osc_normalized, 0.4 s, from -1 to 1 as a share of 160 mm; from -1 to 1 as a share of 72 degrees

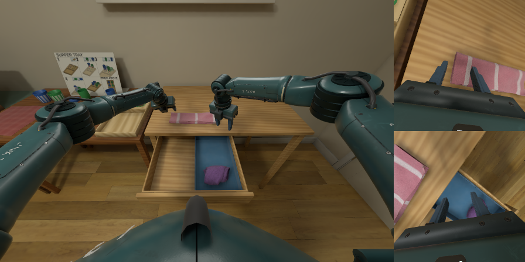R 585 -129 192, 10 -19 -98, -64 -77 8, 53. L 741 156 175, 59 -10 -80, 1 -99 12, 54. Base. Head 0 43. Camera 112 0 596, 73 0 -68, 0 -100 0

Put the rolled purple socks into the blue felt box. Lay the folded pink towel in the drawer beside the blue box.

[0.446, -0.011, -0.027, 0.020, -0.202, 0.294, 0.04, 0.000, 0.000, 0.000, 0.000, 0.000, 0.000, 0.01, 0.000, 0.000, 0.000, 0.000, 0.000]
